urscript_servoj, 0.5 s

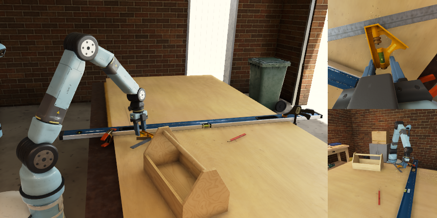R joints -32 25 4 113 -15 44 101, 652 307 100, 8 -13 -99, -82 -58 0, 41. Camera 448 -1123 787, 22 91 -35, 97 -22 2
servoj([-0.5642, 0.4396, 0.0657, 1.9637, -0.2628, 0.7615, 1.7709])
rq_move(143)

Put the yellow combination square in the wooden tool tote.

servoj([-0.5196, 0.3077, 0.0784, 1.9258, -0.2172, 0.9157, 1.6553])
rq_move(169)
